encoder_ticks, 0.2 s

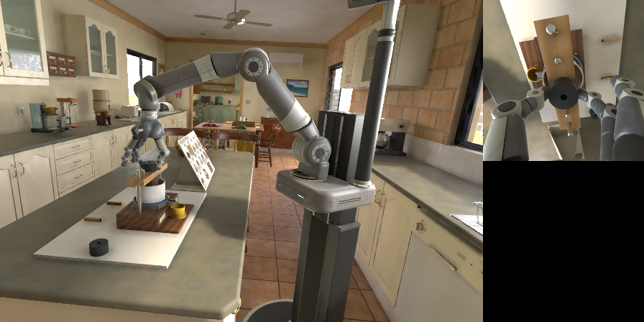R joints 10 35 -25 79 -8 81 -16, 621 -280 1138, 1 -1 -100, 73 -69 1, 47, tips 0 -36 176, 30 94 177, 0 34 178, -30 97 176. Torso joints 837. Base. Camera 793 796 1426, -46 -85 -24, -89 46 5
2163,2445,1767,2948,1952,2969,1868,47,0,-36,176,30,94,177,0,34,178,-30,97,176,837,0,0,2048

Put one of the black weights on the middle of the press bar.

2163,2446,1767,2948,1952,2968,1868,45,0,-38,176,30,94,177,0,34,178,-30,97,176,837,0,0,2048
